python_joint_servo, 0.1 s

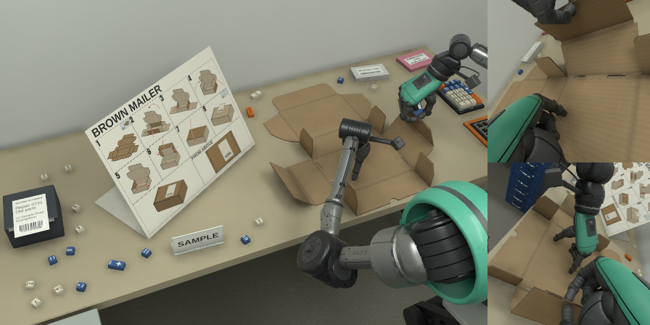R joints 66 42 -51 93 85 -82 -39, 520 -138 115, -1 -12 -99, 19 98 -12, 0, tips 16 32 109, 19 49 108, 6 45 62, -10 43 56, -22 41 51. L joints 44 21 -44 95 40 -70 0, 534 7 14, 0 0 -100, -71 71 0, 64, tips 15 7 124, 15 -101 125, 6 -43 74, -10 -40 66, -21 -39 60. Torso joints 231. Base. Camera -314 752 1089, 64 -31 -70, -43 -90 0
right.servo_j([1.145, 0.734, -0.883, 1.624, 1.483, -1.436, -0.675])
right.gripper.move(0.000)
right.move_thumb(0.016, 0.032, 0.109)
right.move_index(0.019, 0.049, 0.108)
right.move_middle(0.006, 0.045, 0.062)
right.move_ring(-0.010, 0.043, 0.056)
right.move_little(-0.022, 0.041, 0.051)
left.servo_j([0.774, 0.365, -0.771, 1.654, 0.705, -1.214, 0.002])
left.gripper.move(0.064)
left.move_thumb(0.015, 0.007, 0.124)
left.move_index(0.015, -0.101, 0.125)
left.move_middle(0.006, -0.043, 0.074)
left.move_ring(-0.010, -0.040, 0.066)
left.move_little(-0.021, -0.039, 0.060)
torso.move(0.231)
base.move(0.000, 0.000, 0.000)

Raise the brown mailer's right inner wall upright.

right.servo_j([1.067, 0.816, -0.800, 1.600, 1.597, -1.391, -0.802])
right.gripper.move(0.004)
right.move_thumb(0.016, 0.029, 0.109)
right.move_index(0.019, 0.052, 0.109)
right.move_little(-0.021, 0.041, 0.052)
left.servo_j([0.746, 0.371, -0.775, 1.638, 0.698, -1.168, -0.011])
left.gripper.move(0.049)
left.move_thumb(0.019, -0.007, 0.127)
left.move_index(0.016, -0.098, 0.126)
left.move_middle(0.006, -0.044, 0.074)
